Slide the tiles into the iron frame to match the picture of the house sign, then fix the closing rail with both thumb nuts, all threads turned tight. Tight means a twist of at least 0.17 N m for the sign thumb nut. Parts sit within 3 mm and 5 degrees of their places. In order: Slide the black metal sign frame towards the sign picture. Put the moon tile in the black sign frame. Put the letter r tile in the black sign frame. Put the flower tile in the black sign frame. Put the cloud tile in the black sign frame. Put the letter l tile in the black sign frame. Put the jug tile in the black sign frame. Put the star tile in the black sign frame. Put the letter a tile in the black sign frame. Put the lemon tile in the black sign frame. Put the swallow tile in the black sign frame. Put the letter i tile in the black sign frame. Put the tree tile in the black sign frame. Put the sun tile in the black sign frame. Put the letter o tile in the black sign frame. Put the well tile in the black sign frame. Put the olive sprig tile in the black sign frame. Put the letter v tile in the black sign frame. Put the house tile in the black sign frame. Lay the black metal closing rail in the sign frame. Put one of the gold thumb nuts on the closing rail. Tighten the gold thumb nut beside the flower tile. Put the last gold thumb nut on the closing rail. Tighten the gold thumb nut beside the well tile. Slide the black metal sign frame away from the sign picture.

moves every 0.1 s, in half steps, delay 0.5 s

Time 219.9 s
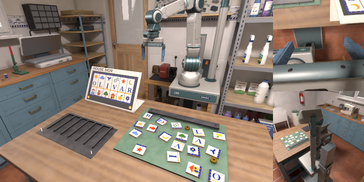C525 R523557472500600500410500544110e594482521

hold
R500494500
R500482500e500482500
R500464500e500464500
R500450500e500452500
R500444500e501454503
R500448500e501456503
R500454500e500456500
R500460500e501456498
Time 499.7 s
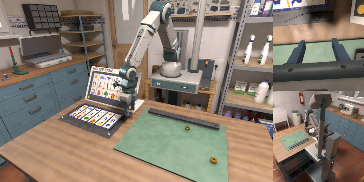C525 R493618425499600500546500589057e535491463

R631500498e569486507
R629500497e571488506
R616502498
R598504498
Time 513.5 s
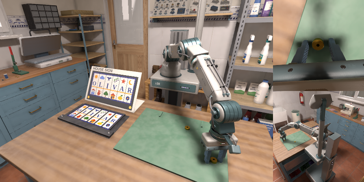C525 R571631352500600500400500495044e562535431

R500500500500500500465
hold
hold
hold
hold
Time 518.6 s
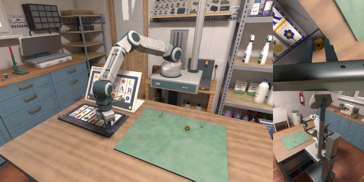C525 R459627399500600500551500414024e491529470

hold
R500500500500524500500
R500500500500552500500
R500500500501584498500
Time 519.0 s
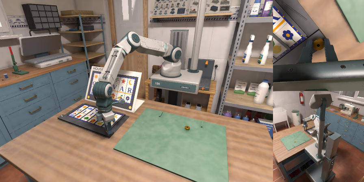C525 R459629398500600500551500414024e490530470

R500500500501608498500
R500500500500620500500
R500500500502624501500
R500500500503624499500
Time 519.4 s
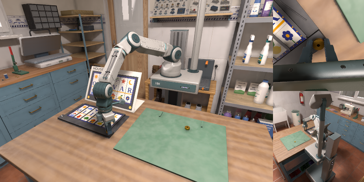C525 R459629398500600500542500409024e491529469

R500500500500624500500
R500500500500624500500
R500500500500624500500
R500500500500624500500
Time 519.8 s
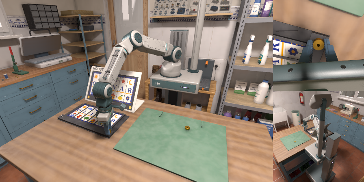C525 R459629398500600500459500409024e495526466

R500500500501624498500
R501500498501624498500e518500482
R501500498501622498500
R501500498500624500500
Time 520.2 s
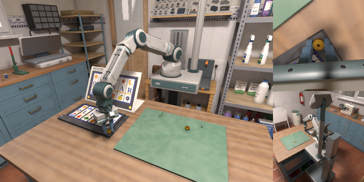C525 R459629398500600500408500461024e500524461

R498500499500624500500
R498500499500624500500
R498500499500624500500
R498500499500624500500
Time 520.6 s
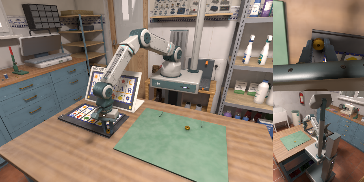C525 R459629398500600500411500545024e505524457

R500500500500624500500
R500500500500624500500
R500500500500624500500
R500500500500624500500
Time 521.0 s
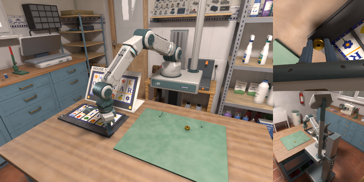C525 R459629398500600500486500599024e510524453

R500500500500624500500
R500500500500624500500
R500500500500618500500
R500500500500600500500
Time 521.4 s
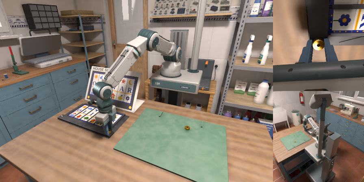C525 R459629398500600500558500582024e515525449

R500500500500574500500
R500500500500542500500
hold
hold
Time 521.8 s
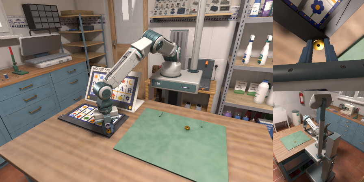C525 R459629398500600500600500509024e520527445

hold
R500500500500476500510
R500500500500448500509
R500500500500414500500
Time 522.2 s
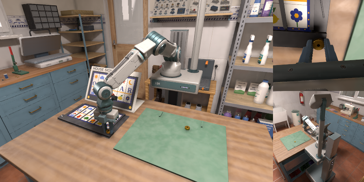C525 R459629398500600500594500465024e522528443

R500500500500392500500
R500500500500380500500
R499500502500376500500
R499498502500376500500
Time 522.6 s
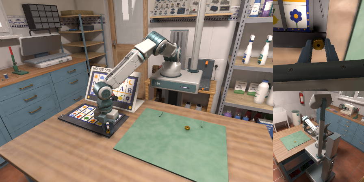C525 R459629398500600500598500481033e521528444

R500498500500376500500
R500500500500376500500
R500500500500376500500
R500500500500376500500
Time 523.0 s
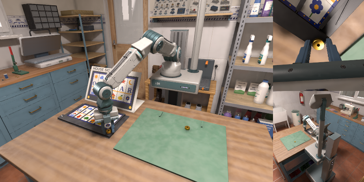C525 R459629398500600500583500556033e517526447

R500500500500376500500
R500500500500376500500
R500500500500378500500
R500498500500378500500
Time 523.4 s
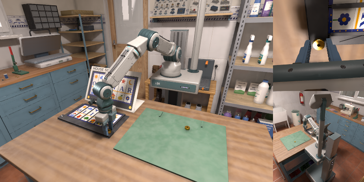C525 R459629398500600500511500599033e512524451

R500500500500376500500
R499500502500376500500
R499500502500376500500
R502500501500376500500
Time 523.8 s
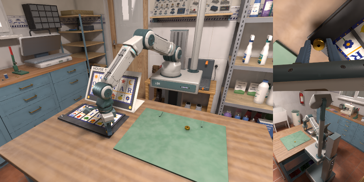C525 R459629398500600500440500580033e507524456

R502500501500376500500
R500500500500376500500
R500500500498376499500
R500500500498376499500
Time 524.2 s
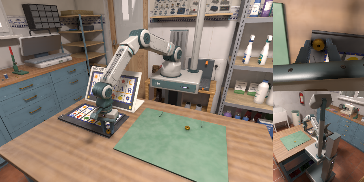C525 R459629398500600500400500496033e501524460

R500500500499378502500
R500500500499378502500
R502500501500380500500
R499500502500400500500
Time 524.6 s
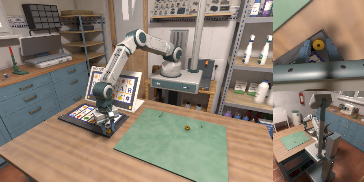C525 R459629398500600500430500428033e497526464

R498500499500426500500
R501500498500458500500
hold
R499500502
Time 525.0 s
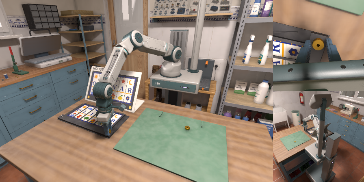C525 R459629398500600500508500400033e492528468

hold
hold
R500500500500524500467
R500500500500552500500e503498497
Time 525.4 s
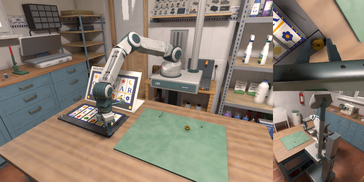C525 R459629398500600500551500414033e491530469

R500500500500586500500
R500500500500608500500
R500500500500620500500
R500500500500624500500
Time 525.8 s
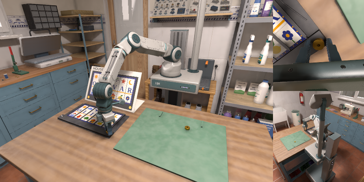C525 R459629398500600500547500412024e491530469

R500500500500624500500
R500500500500624500500
R501500498500624500500
R501500498500624500500
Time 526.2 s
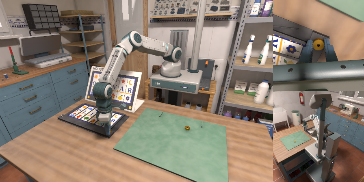C525 R459629398500600500470500405024e494528467

R501500498501624498500
R500500500501624498500
R500500500500624500500
R500500500500624500500
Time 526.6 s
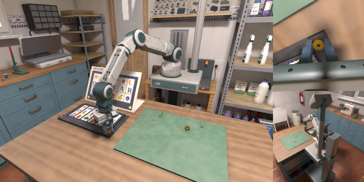C525 R459629398500600500413500451024e499525463

R500500500500624500500
R500500500500624500500
R500500500500624500500
R500500500500624500500
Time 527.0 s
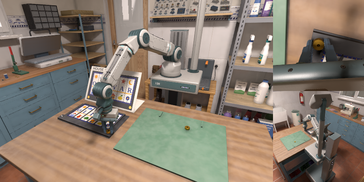C525 R459629398500600500411500545024e504524458

R500500500500624500500
R500500500500624500500
R500500500500624500500
R500500500500624500500
